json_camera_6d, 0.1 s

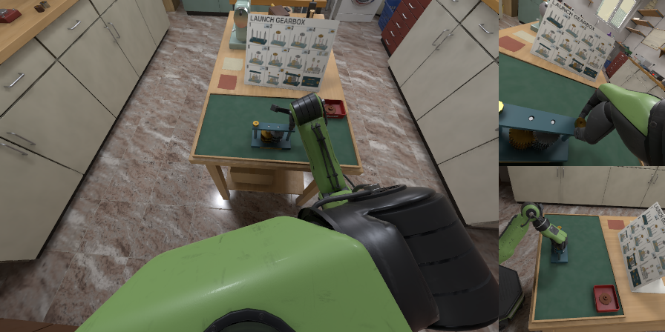R 169 -163 655, -4 39 92, 42 -83 37, 8, tips 14 31 124, 15 63 125, 7 43 71, -10 40 62. Base. Camera 639, 0 -45 -89
{"arm": {"position": [0.169, -0.163, 0.655], "rotation": [-0.907, -0.400, 0.128, 0.418, -0.828, 0.374], "gripper": 0.008, "thumb": [0.014, 0.031, 0.124], "index": [0.015, 0.063, 0.125], "middle": [0.007, 0.043, 0.071], "ring": [-0.010, 0.040, 0.062]}, "base": [0.000, 0.000, 0.000]}

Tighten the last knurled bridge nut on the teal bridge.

{"arm": {"position": [0.170, -0.162, 0.655], "rotation": [-0.638, -0.770, -0.023, 0.723, -0.609, 0.325], "gripper": 0.000, "thumb": [0.017, 0.043, 0.121], "index": [0.017, 0.050, 0.121], "middle": [0.006, 0.043, 0.068], "ring": [-0.010, 0.040, 0.059]}, "base": [0.000, 0.000, 0.000]}
